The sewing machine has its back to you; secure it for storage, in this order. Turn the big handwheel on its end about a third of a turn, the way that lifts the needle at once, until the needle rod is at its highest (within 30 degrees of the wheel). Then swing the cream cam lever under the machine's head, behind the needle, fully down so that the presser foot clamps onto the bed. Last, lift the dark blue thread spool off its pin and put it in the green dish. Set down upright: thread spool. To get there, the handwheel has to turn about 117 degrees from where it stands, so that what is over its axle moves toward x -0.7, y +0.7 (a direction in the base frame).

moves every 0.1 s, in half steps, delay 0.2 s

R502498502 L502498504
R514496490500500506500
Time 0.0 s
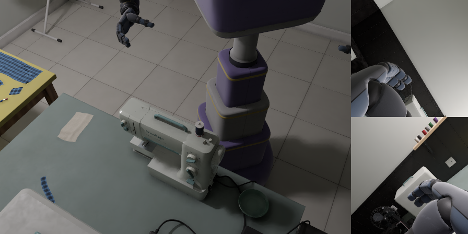C551 R466659466568508427427515433082t517489604i526592607m507592607e432592490 L614652418402483488489491599082t517511604i526408607m507408607e683636509

R532494470500502516500
R552494450502504524500 L500498502
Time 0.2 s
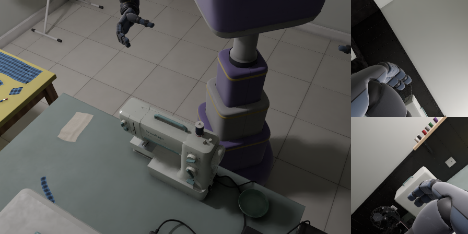C551 R466659466568509427427514433082t517489604i526592607m507592607e432592490 L614652418402483488489491599082t517511604i526408607m507408607e683636509

R566492434502506532500
R573490425504506536500
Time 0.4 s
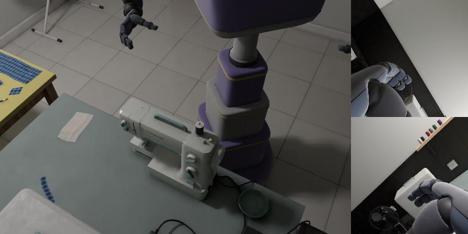C551 R470659461566514426425509434082t517489604i526592607m507592607e432592489 L614652418402483488489491599082t517511604i526408607m507408607e683636509

R575490423504506536500
R575490425504508538500
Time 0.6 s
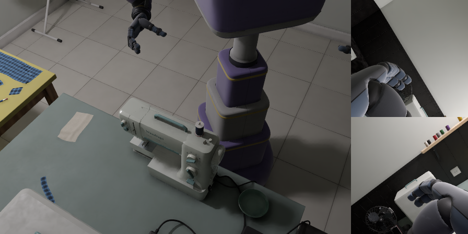C551 R479658451561525425423498436082t517489604i526592607m507592607e433592489 L614652418402483488489491599082t517511604i526408607m507408607e683636509

R575492427504508538500
R573492431504508538500
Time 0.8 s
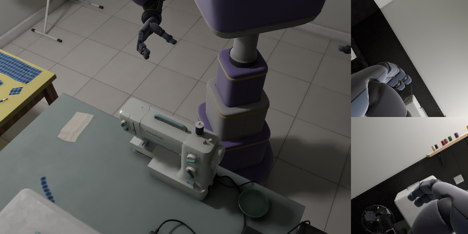C551 R488658443555534424422488439082t517489604i526592607m507592607e432596491 L614652418402483488489491599082t517511604i526408607m507408607e683636509

R570492435504508538500
R564492442504508538500
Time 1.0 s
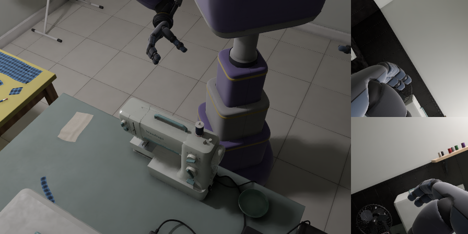C551 R494657437550540423422481440082t517489604i526592607m507592607e432601494 L613652418402483488489491599082t517511604i526408607m507408607e683636509

R562492448506510538500
R558492456506510536500e564604482
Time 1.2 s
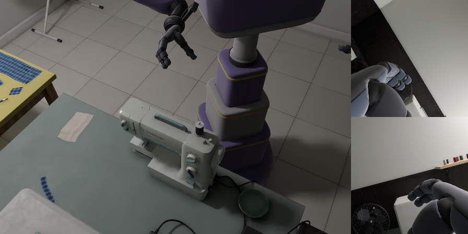C551 R501656430541547422424470442082t517489604i526592607m507592607e435614498 L613652418402483488489491599082t517511604i526408607m507408607e683636509

R552492466506512536500e568588469
R546488474508512536500
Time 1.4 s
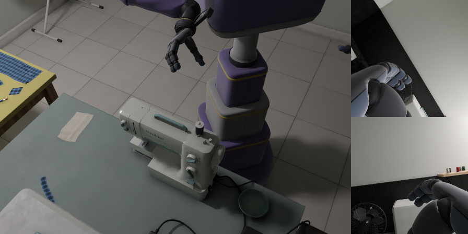C551 R508655423528555421427459445082t517489604i526592607m507592607e444632498 L614652418402483488489491599082t517511604i526408607m507408607e683636509

R544488478510510534500
R542486478514510534500
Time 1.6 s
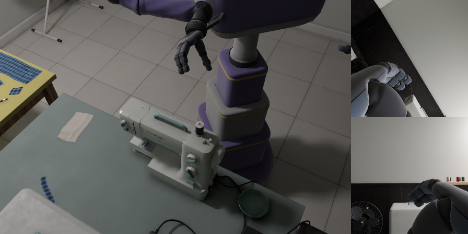C551 R512655420520558421429453447082t517489604i526592607m507592607e448637496 L614652418402483488489491599082t517511604i526408607m507408607e683636509

R540486476516510534500
R542484476518506532500e580544469
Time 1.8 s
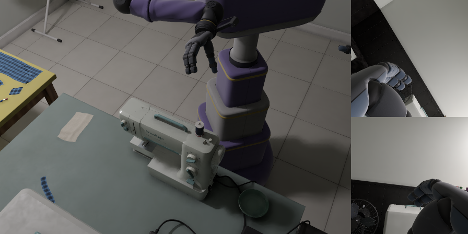C551 R516654417509563423434446448082t517489604i526592607m507592607e455644492 L614652418402483488489491599082t517511604i526408607m507408607e683636509

R540486478522506530500e588548483
R538486478524506530500e594542483
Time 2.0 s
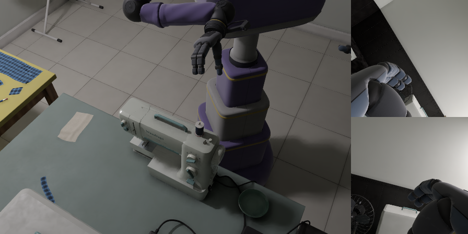C551 R521652413495569428440440446082t517489604i526592607m507592607e468651486 L614652418402483488489491599082t517511604i526408607m507408607e683636509

R540484478524506530500e596534481
R538484478524504530500e598526481
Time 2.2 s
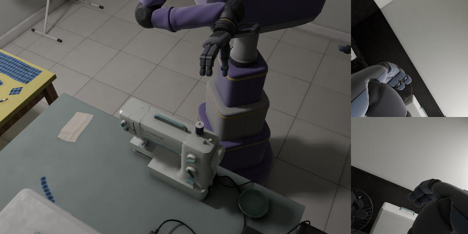C551 R524651412488573433444439444082t517489604i526592607m507592607e473654485 L614652418402483488489491599082t517511604i526408607m507408607e683636509

R538484478524504528500e596518481
R538484478524504528500e594508477
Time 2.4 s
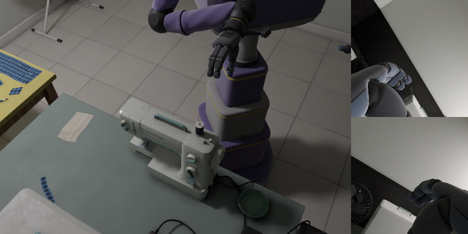C551 R528650409478577440450438439082t517489604i526592607m507592607e483657483 L614652418402483488489491599082t517511604i526408607m507408607e683636509

R538484478526504528500e584494465
R536486478526504528500
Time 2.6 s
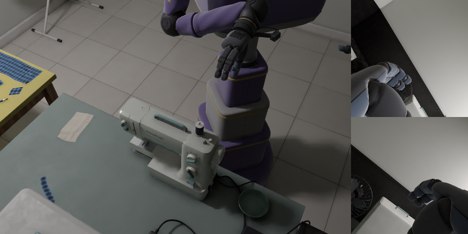C551 R533648406466580450456439434082t517489604i526592607m507592607e499660480 L614652418402483488489491599082t517511604i526408607m507408607e683636509

R536486476524506528500
R532486480520504524500
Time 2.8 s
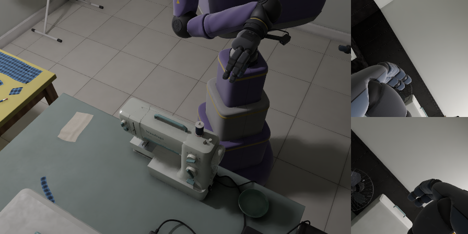C551 R537646403457580459461442429082t517489604i526592607m507592607e506658475 L614652418402483488489491599082t517511604i526408607m507408607e683636509

R526488484518502520500
R514492492512502512500
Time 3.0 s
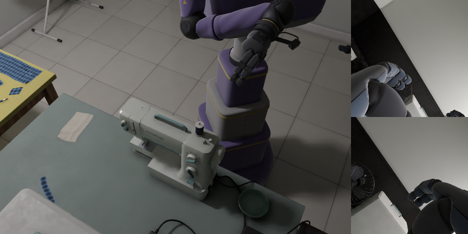C551 R539645401450579465464444426082t517489604i526592607m507592607e509657473 L614652418402483488489491599082t517511604i526408607m507408607e683636509

R504494498
R498496502
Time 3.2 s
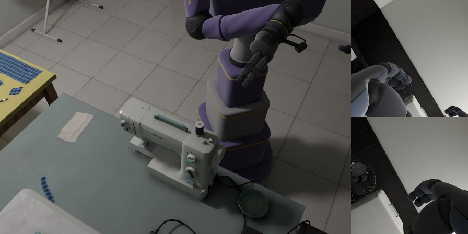C551 R542644399444577471467446422082t517489604i526592607m507592607e515653468 L614652418402483488489491599082t517511604i526408607m507408607e683636509

R498498502500500500500
hold
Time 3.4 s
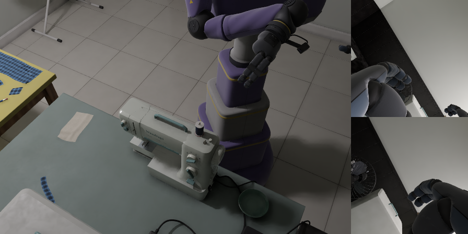C551 R542644399443577471467446422082t517489604i526592607m507592607e515653468 L614652418402483488489491599082t517511604i526408607m507408607e683636509

hold
R498500502 L498500502
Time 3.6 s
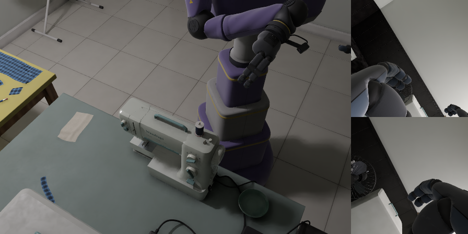C551 R542644399443577471467447422082t517489604i526592607m507592607e515653468 L614652418402483488489491599082t517511604i526408607m507408607e683636509

R498506502e500508498 L498506502e500506496
R498516504e500518498 L498514504e500516496
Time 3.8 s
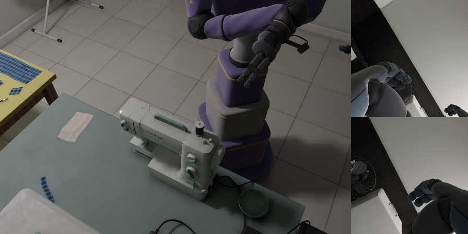C551 R542644399443577471467447422082t517489604i526592607m507592607e515653468 L614652418402483488489491599082t517511604i526408607m507408607e683636509

R498524502e500526498 L498522502e500524496
R498532502e500534498 L498530502e500532496
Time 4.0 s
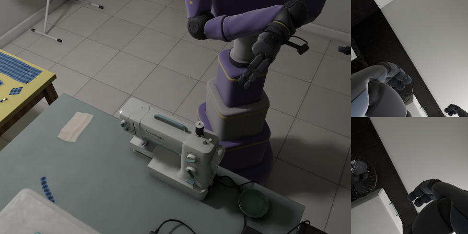C551 R542646399443577471467447422082t517489604i526592607m507592607e515654468 L614654418402483488489491599082t517511604i526408607m507408607e683637509

R498540502e500542500 L498540502e500538494
R498548502e500544502 L498546502e498542494
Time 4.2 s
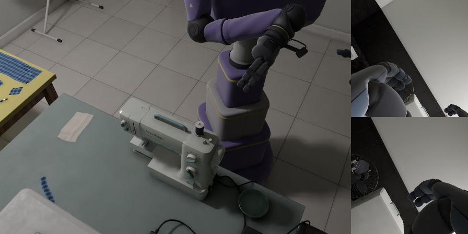C551 R542650399443577471467447422082t517489604i526592607m507592607e515659468 L614658418402483488489491599082t517511604i526408607m507408607e683641509

R498548502e500544502 L500546502e496542496
R498544502e500542502 L498546504e496542496
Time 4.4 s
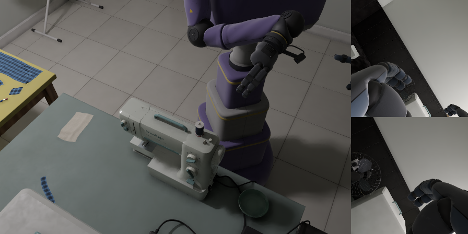C551 R542656399443577471467447422082t517489604i526592607m507592607e515664468 L614663418402483488489491599082t517511604i526408607m507408607e683646509

R498536502e500540498 L498538502e500540496
R498538504e500542498 L498538502e500540496
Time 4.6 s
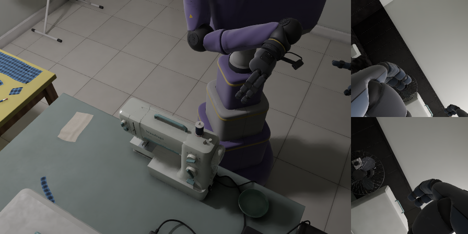C551 R542660399443577471467447422082t517489604i526592607m507592607e515666468 L614667418402483488489491599082t517511604i526408607m507408607e683648509

R498542502e500542500 L498540502e500542496
R498540502e502542498 L498540502e500540496
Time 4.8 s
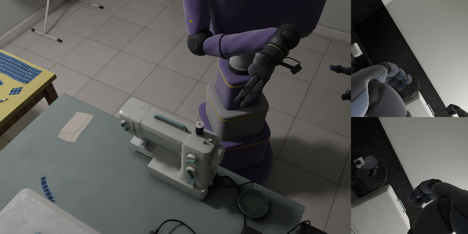C551 R542665399443577471467447422082t517489604i526592607m507592607e515673468 L614673418402482488489491599082t517511604i526408607m507408607e683655508

R498538502e502542498 L498538502e500540496
R498536502e502542496 L500538502e502540496
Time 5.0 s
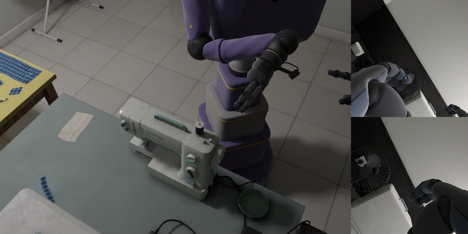C551 R542670399443577471467447422082t517489604i526592607m507592607e515677468 L614678418402482488489491599082t517511604i526408607m507408607e683659508

R498540502e500542498 L498540502e500542498
R498538502e500540498 L498538502e500542496
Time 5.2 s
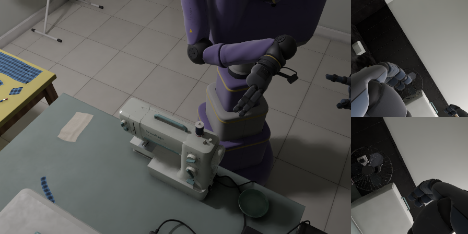C551 R542674399443577471467447422082t517489604i526592607m507592607e515682468 L614682418402483488489491599082t517511604i526408607m507408607e683664508

R498538502e502540498 L498536502e500540496
R498540502e502542498 L498538502e502540496
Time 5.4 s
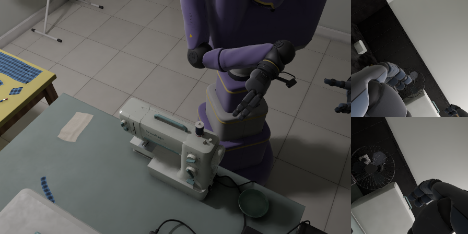C551 R542679399443577471467447422082t517489604i526592607m507592607e515687468 L614687418402483488489491599082t517511604i526408607m507408607e683668508

R500538502e502542496 L498538502e502542496
R500538502e502542496 L498540502e502542498
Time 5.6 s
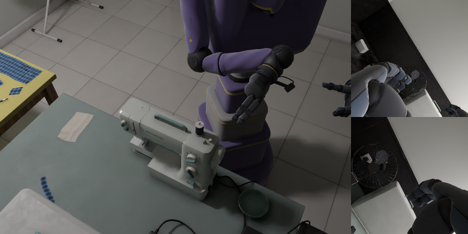C551 R542682399443577471467447422082t517489604i526592607m507592607e515689468 L614690418402483488489491599082t517511604i526408607m507408607e684670508

R498540502e500542498 L498540502e502542496
R498542502e500544498 L498540502e502542496
